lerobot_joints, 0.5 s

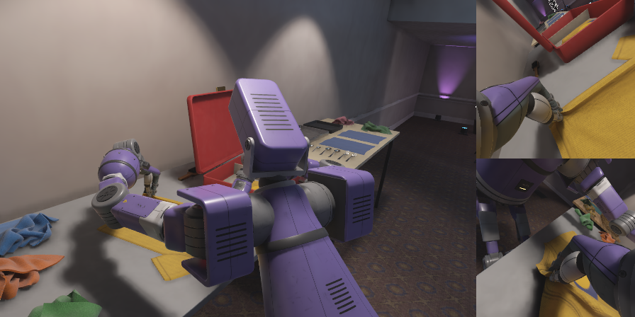R joints 116 50 -74 120 117 -77 -54, 377 -78 55, 0 1 -100, -52 85 0, 0, tips 12 38 125, 22 50 125, 3 53 126, -13 49 122. L joints 113 27 -57 59 85 -73 -32, 690 114 54, 0 -1 -100, -53 85 -1, 0, tips 17 -39 126, 22 -53 126, 6 -49 125, -12 -47 122. Torso joints 250. Base. Camera -446 494 604, 79 -53 -31, -53 -84 9
{"right_j1.pos": 115.7, "right_j2.pos": 50.4, "right_j3.pos": -74.3, "right_j4.pos": 120.4, "right_j5.pos": 116.8, "right_j6.pos": -76.7, "right_j7.pos": -53.9, "right_grip.pos": 0, "right_thumb_x.pos": 12.0, "right_thumb_y.pos": 38.1, "right_thumb_z.pos": 125.3, "right_index_x.pos": 21.6, "right_index_y.pos": 49.9, "right_index_z.pos": 125.4, "right_middle_x.pos": 3.3, "right_middle_y.pos": 52.9, "right_middle_z.pos": 125.5, "right_ring_x.pos": -12.9, "right_ring_y.pos": 49.0, "right_ring_z.pos": 122.1, "left_j1.pos": 113.1, "left_j2.pos": 26.7, "left_j3.pos": -57.3, "left_j4.pos": 59.5, "left_j5.pos": 84.9, "left_j6.pos": -73.4, "left_j7.pos": -32.5, "left_grip.pos": 0, "left_thumb_x.pos": 16.5, "left_thumb_y.pos": -39.5, "left_thumb_z.pos": 125.6, "left_index_x.pos": 22.1, "left_index_y.pos": -52.8, "left_index_z.pos": 126.4, "left_middle_x.pos": 5.5, "left_middle_y.pos": -49.1, "left_middle_z.pos": 124.8, "left_ring_x.pos": -12.4, "left_ring_y.pos": -46.9, "left_ring_z.pos": 121.9, "t1.pos": 250.4, "forward.pos": 0.0, "left.pos": 0.0, "turn_left.pos": 0.0}

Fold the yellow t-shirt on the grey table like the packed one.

{"right_j1.pos": 119.3, "right_j2.pos": 50.4, "right_j3.pos": -67.5, "right_j4.pos": 116.5, "right_j5.pos": 127.4, "right_j6.pos": -81.9, "right_j7.pos": -53.2, "right_grip.pos": 0, "right_thumb_x.pos": 22.0, "right_thumb_y.pos": 88.0, "right_thumb_z.pos": 94.0, "right_index_x.pos": 17.7, "right_index_y.pos": 22.6, "right_index_z.pos": 110.4, "right_middle_x.pos": 5.2, "right_middle_y.pos": 37.5, "right_middle_z.pos": 117.0, "right_ring_x.pos": -12.4, "right_ring_y.pos": 47.5, "right_ring_z.pos": 122.0, "left_j1.pos": 116.1, "left_j2.pos": 28.1, "left_j3.pos": -52.4, "left_j4.pos": 61.9, "left_j5.pos": 87.4, "left_j6.pos": -74.8, "left_j7.pos": -31.0, "left_grip.pos": 0, "left_thumb_x.pos": 22.5, "left_thumb_y.pos": -88.0, "left_thumb_z.pos": 94.8, "left_index_x.pos": 17.4, "left_index_y.pos": -21.7, "left_index_z.pos": 109.3, "left_middle_x.pos": 4.8, "left_middle_y.pos": -36.2, "left_middle_z.pos": 117.0, "left_ring_x.pos": -12.4, "left_ring_y.pos": -47.6, "left_ring_z.pos": 121.9, "t1.pos": 250.4, "forward.pos": -0.1, "left.pos": -0.2, "turn_left.pos": 0.0}
